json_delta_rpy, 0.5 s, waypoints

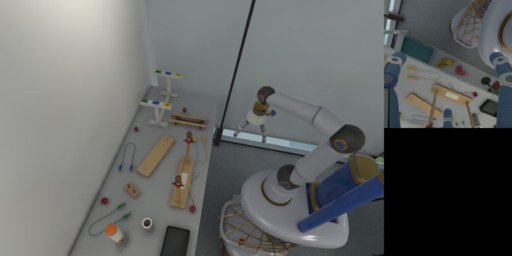R 262 -190 332, 0 0 -100, 0 100 0, 142, tips 0 -82 147, 71 41 147, -71 41 147. Base. Camera 445 528 1175, 10 -61 -78, -97 -23 5

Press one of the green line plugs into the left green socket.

{"arm": {"position": {"x": 0.7, "y": 0.6, "z": -0.1}}, "base": {"forward": 96.0, "left": 83.0, "turn_left": 1.7}}
